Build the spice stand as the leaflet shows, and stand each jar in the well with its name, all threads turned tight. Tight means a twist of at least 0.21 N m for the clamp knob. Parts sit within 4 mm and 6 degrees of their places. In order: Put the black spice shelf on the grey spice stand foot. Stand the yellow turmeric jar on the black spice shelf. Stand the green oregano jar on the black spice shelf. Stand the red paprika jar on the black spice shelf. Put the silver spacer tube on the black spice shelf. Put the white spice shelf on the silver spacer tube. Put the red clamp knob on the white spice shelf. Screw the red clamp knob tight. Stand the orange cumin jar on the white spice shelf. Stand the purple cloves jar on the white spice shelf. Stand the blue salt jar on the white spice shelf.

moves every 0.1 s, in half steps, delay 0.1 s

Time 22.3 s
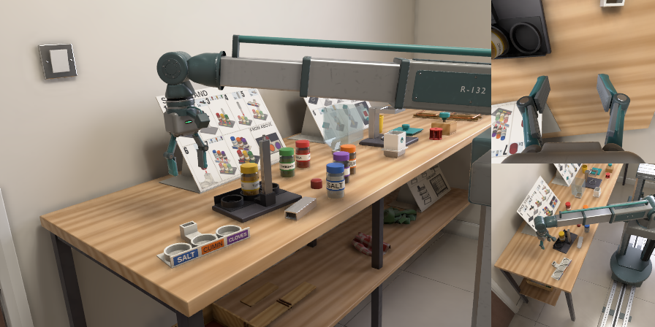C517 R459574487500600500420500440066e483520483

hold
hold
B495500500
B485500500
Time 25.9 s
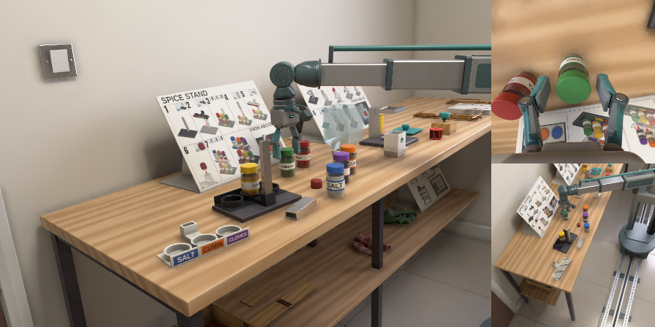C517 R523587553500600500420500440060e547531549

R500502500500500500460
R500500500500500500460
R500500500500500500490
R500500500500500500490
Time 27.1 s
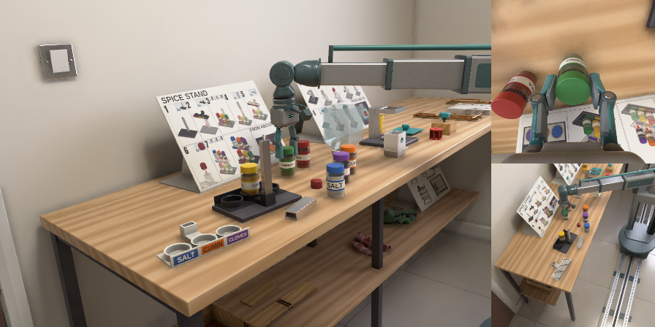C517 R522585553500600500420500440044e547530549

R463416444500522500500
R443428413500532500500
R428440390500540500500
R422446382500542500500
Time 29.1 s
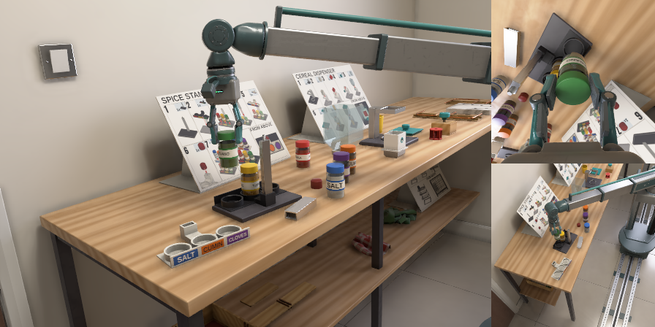C517 R483559492501600500403501522044e507506496

R500552500502500502500
R500574502
R502586500
R500582500
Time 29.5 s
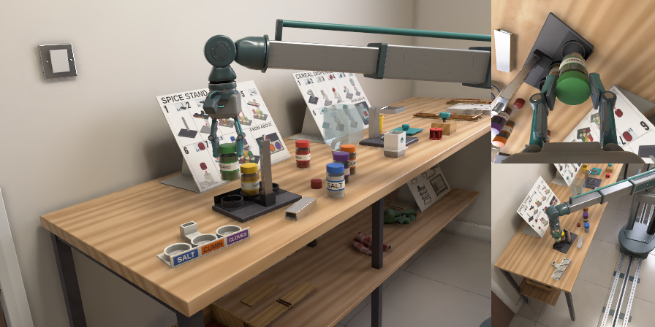C517 R483569493500600501403500522044e508513495

R500564500
R500546500
R502532502
R502524500
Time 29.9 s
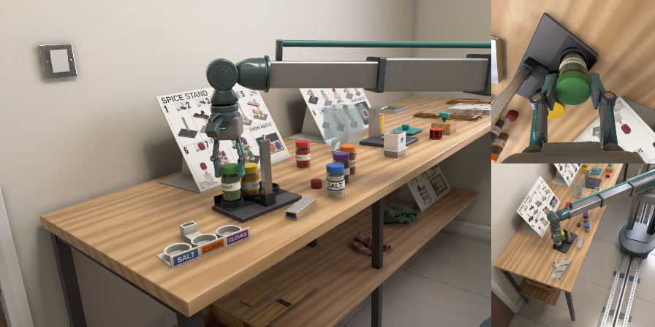C517 R483580492500600501403500522044e508525495

R500514500
hold
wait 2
R500500500500500500513
hold
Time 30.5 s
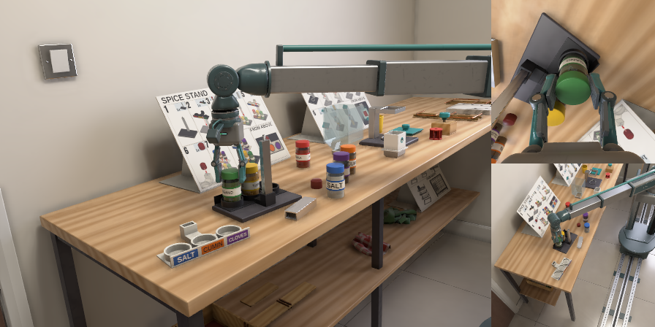C517 R483583492500600501403500522044e508528495

hold
hold
hold
hold
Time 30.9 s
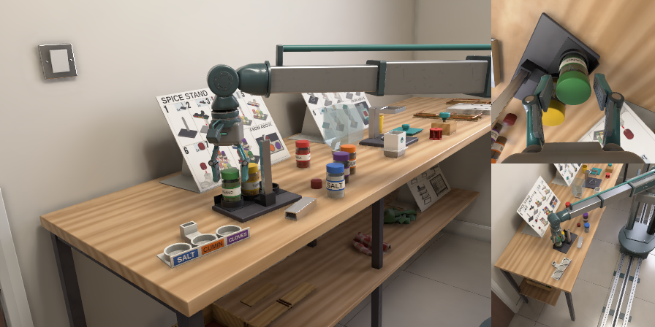C517 R483583492500600501403500522057e508528495

R500494500
R500482500
R500460500
R500438502500502500500
R505432516500506500500
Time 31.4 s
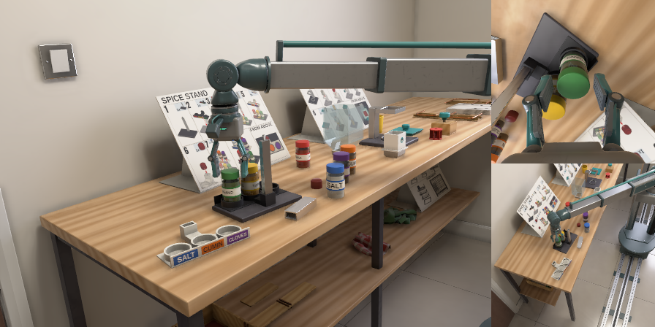C517 R483579492500600501403500522057e508525495

R514446541500508500500
R526468575498510500509
R537488604498512500500
R546502626500514500500
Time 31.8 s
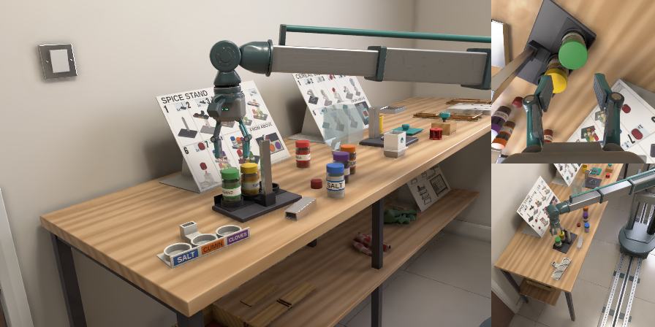C517 R486570501500600500404499527059e510516501

R551506634500514498500
R557508635500514498500
R563508631500514500500
R573508626500514500500
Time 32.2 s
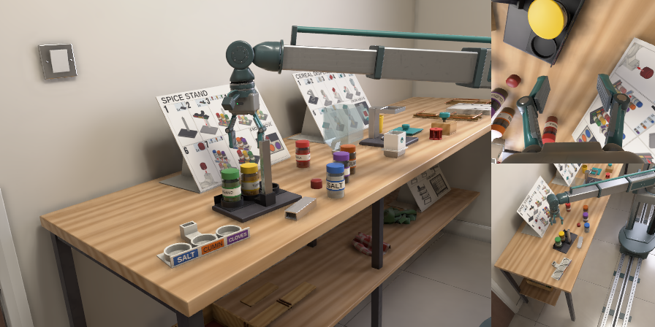C517 R495571525500600500407500536066e519517522

R582508620500514500500
R588508616500514500500
R594508613502514500500
R596508609502514500500
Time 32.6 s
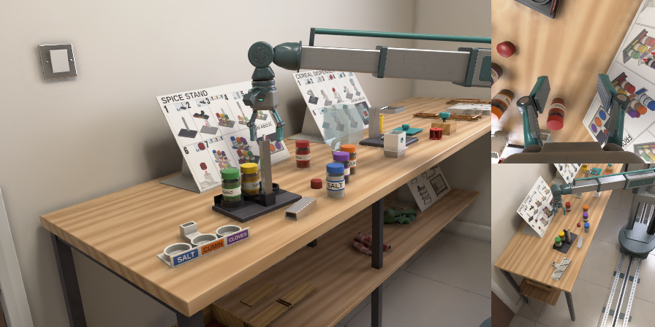C517 R510572546500600499410500544066e533518542

R600508607502514500500
R597508599500512500500
R593506587500512498500
R576504568500510498500
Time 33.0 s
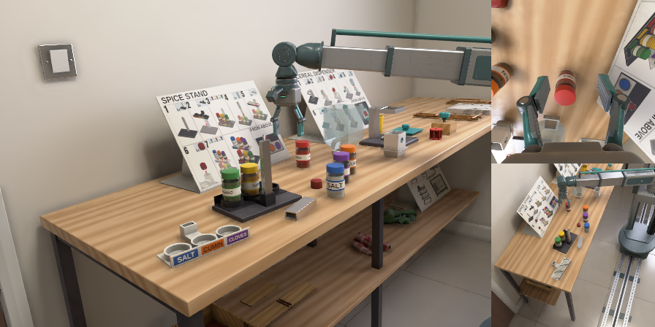C517 R528573565499600500414500551066e550520558

R552504547
R531502528502504500500
hold
hold
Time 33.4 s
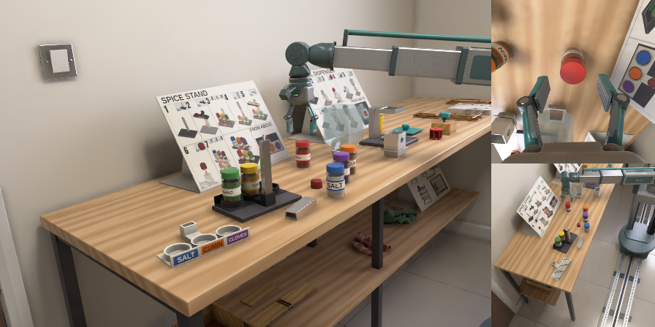C517 R537574573500600500416500554066e560520566

hold
R500500500
hold
R500506500
R500516500
R500536500
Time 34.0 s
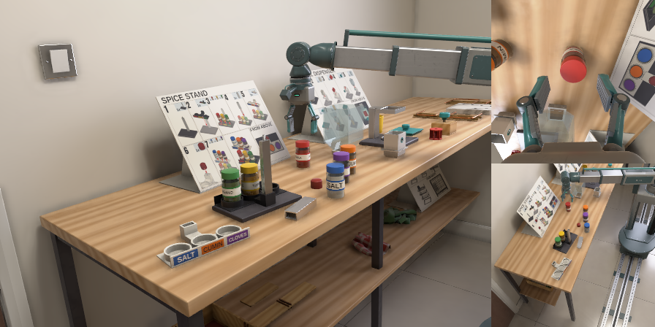C517 R537575574500600500416500555066e561521566

R500556500
R500562500
R498550500
R500534500498500500460
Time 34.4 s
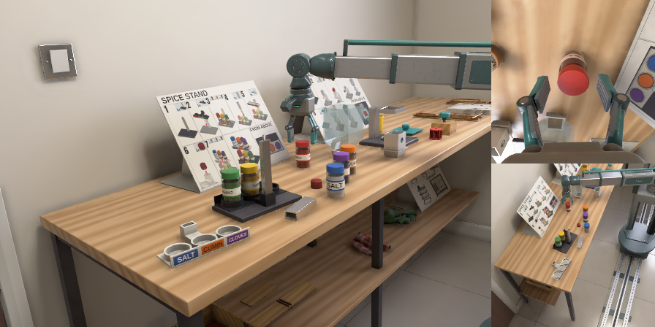C517 R537584574500600500416500555066e561528566

R500518500500500500460
R500508500500500500460
hold
R500500500500500500460
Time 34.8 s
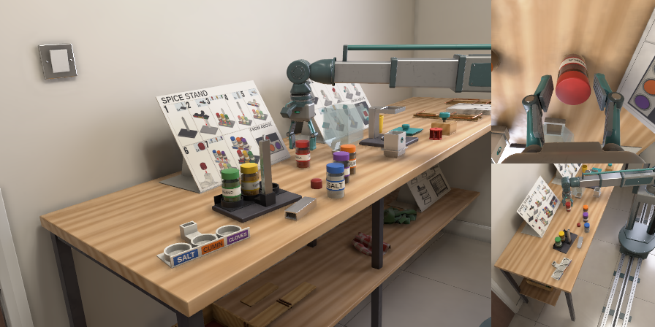C517 R537587574500600500416500555051e561532567

R500500500500500500460
R500500500500500500490
R500500500500500500490
R500500500500500500490
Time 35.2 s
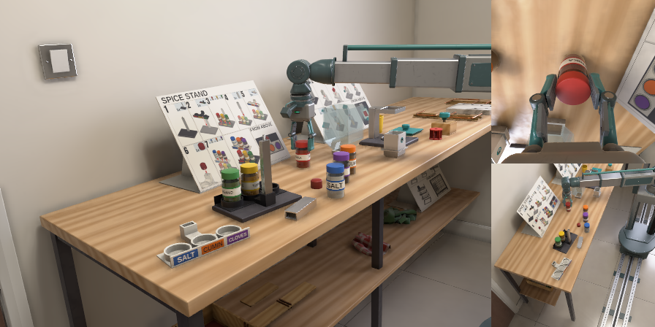C517 R537587574500600500416500555044e561532567

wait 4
R500486500
R500472498
R493456484
R482446465500502500500
R466446432500506500500
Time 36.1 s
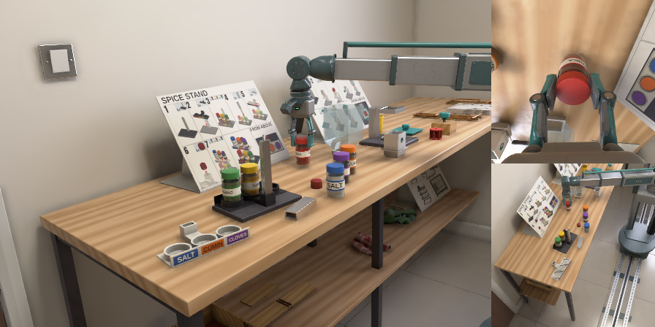C517 R537583573500600500416500555044e561528566

R453452404500508500500
R442456381500510500500
R437456373500510500500
R435456369500510500500
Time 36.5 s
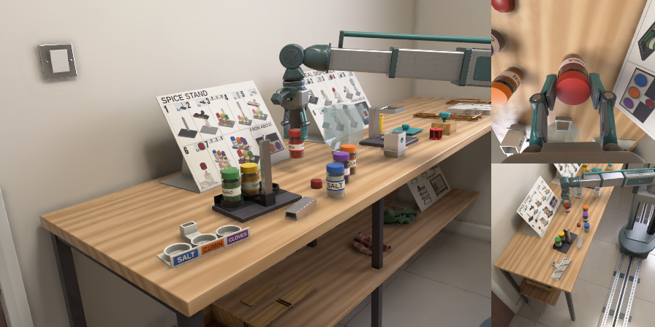C517 R529574558500600500419500558044e554520553

R437456369498510500500
R437456369498510500500
R437456371498510500500
R440458379500510500500
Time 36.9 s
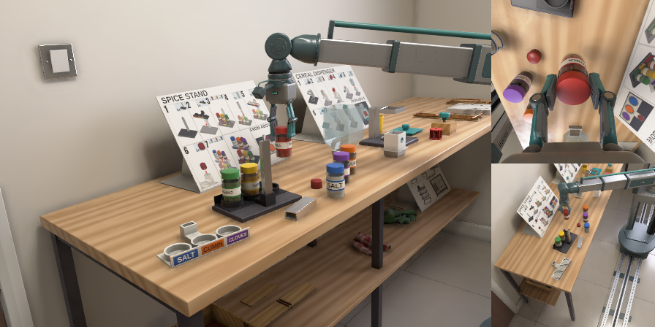C517 R518566535500600500423500563044e542513533

R448462392500508500500
R462472418500506500500
R475482445
R487492473498504500500
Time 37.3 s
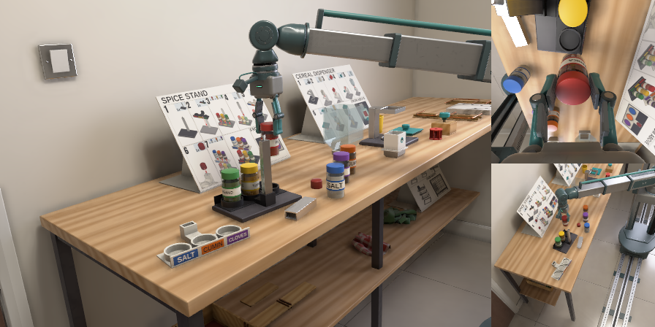C517 R508560515500600501426500567044e533507515

hold
R498498498
hold
hold
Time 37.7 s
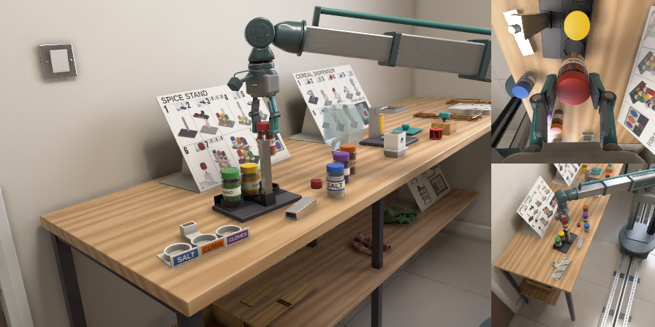C517 R506559511500600500427500569044e531506513

hold
R500512500
R500526500500500502500
R500554500
R500574500
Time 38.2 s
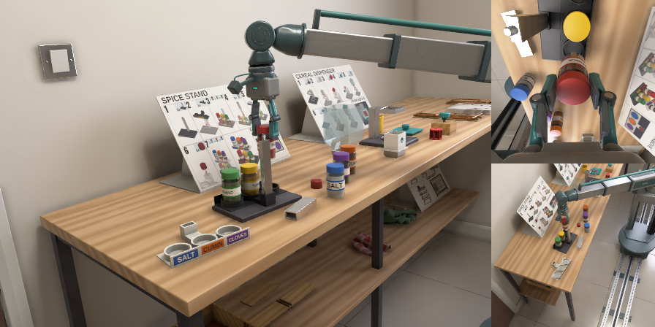C517 R506562511500600500427500569044e531508513

R500584500
R500582500
R500564500
R502548500
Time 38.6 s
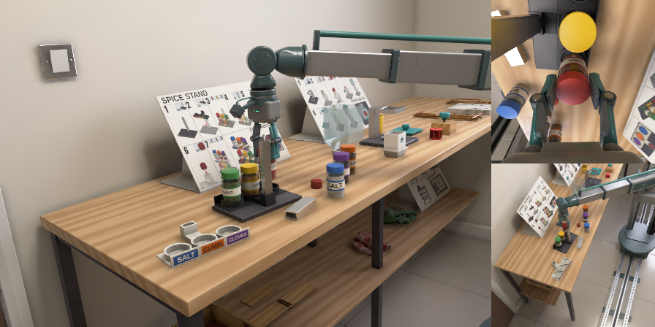C517 R506576511500600500427500569044e531520513

R500532500
R502524500
R500514500
hold
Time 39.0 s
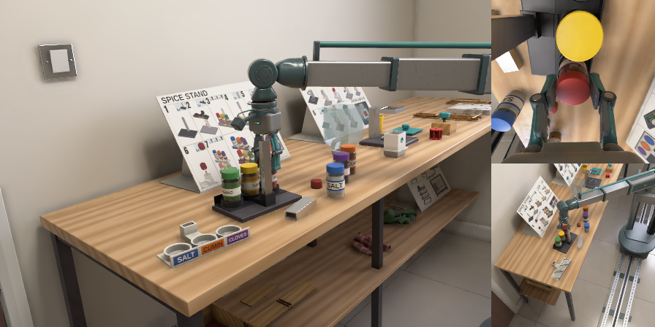C517 R507582511500600500427500569044e532527513

hold
hold
R500500500500500500513
hold
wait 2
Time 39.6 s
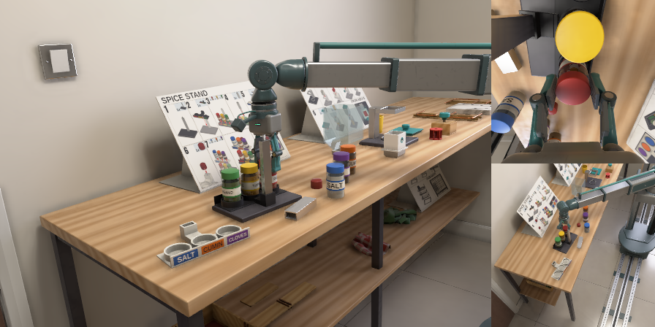C517 R506583511500600500427500569047e532528513

hold
hold
R500492500
R500480500
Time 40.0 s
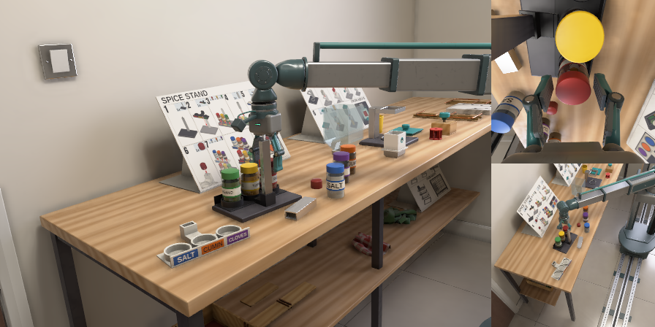C517 R506583511500600500427500569057e532528513

R502464500
R504452498502498498500
R524452491504498498500
R551460479506496496500
